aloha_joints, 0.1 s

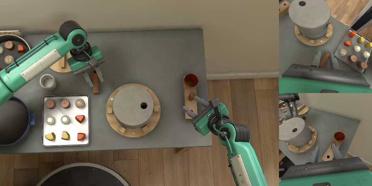R joints 10 64 -34 100 -83 36 -52, 543 -354 107, 45 59 -67, 80 -60 0, 42. L joints 45 9 -52 65 72 -97 81, 564 -11 83, -43 -35 -83, -63 78 0, 29. Torso joints 777. Base. Camera 278 -223 1348, 21 4 -98, 20 -98 0
[0.787, 0.150, -0.912, 1.135, 1.262, -1.691, 1.420, 0.27, 0.172, 1.125, -0.593, 1.750, -1.445, 0.620, -0.908, 0.38, 0.777, 0.000, 0.000, 0.000]

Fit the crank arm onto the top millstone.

[0.846, 0.113, -0.959, 1.026, 1.248, -1.732, 1.257, 0.27, 0.174, 1.114, -0.586, 1.722, -1.444, 0.599, -0.891, 0.38, 0.777, 0.000, 0.000, 0.000]
